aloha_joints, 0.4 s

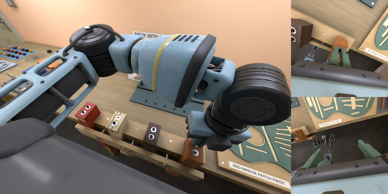R joints 40 115 23 126 132 -102 43, 291 -365 303, 0 0 -100, 0 -100 0, 110. L joints 126 0 -87 104 99 -91 -64, 344 -81 125, 0 1 -100, 20 -98 -1, 9. Torso joints 404. Base. Head 20 48. Camera 188 27 447, 63 23 -74, 34 -94 0
[2.193, -0.002, -1.527, 1.818, 1.734, -1.588, -1.117, 0.08, 0.697, 2.002, 0.400, 2.195, 2.299, -1.780, 0.744, 1.00, 0.404, 0.000, 0.000, 0.000, 0.350, 0.839]

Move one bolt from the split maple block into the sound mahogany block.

[2.152, -0.006, -1.487, 1.815, 1.700, -1.636, -2.003, 0.00, 0.696, 2.003, 0.401, 2.193, 2.300, -1.781, 0.743, 1.00, 0.402, 0.000, 0.000, 0.000, 0.349, 0.839]
